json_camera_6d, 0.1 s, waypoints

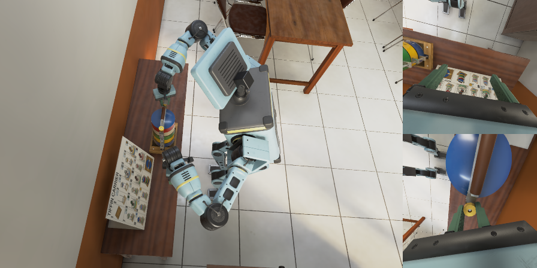R -205 -174 1557, -9 46 88, -92 29 -25, 25. L -145 190 1382, -9 46 88, -4 89 -46, 100. Base. Camera 1586, 10 -47 -88
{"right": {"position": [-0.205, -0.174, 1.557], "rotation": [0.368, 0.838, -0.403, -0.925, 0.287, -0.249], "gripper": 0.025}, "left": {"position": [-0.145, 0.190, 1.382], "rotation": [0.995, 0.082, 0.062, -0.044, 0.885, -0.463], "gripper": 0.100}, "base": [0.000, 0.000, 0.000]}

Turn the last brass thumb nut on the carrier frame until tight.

{"right": {"position": [-0.205, -0.174, 1.556], "rotation": [-0.351, 0.814, -0.463, -0.931, -0.354, 0.082], "gripper": 0.017}, "left": {"position": [-0.145, 0.189, 1.381], "rotation": [0.994, 0.084, 0.066, -0.043, 0.879, -0.476], "gripper": 0.100}, "base": [0.000, 0.000, 0.000]}
